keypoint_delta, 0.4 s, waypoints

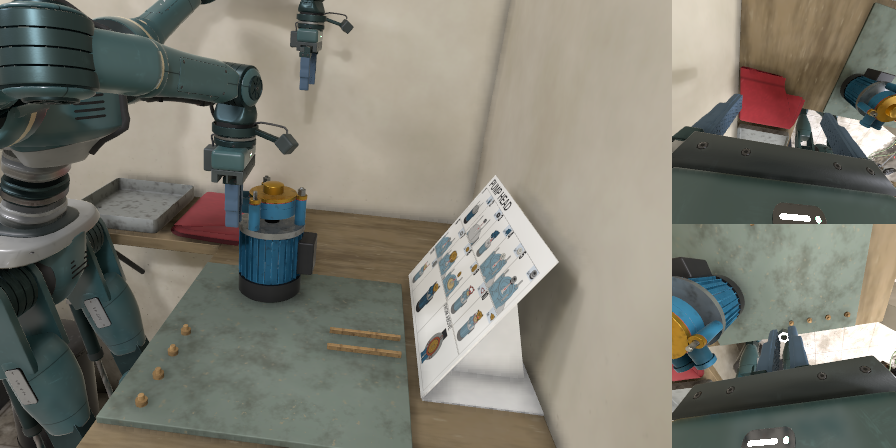R -140 316 775, -1 100 -1, -2 -1 -100, 13. L -56 156 1281, 0 100 0, -8 0 -100, 110. Base. Camera 553, 3 38 93, 100 -8 0

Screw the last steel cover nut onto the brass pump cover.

R513456589483500489518500512 L500500500 B500500500
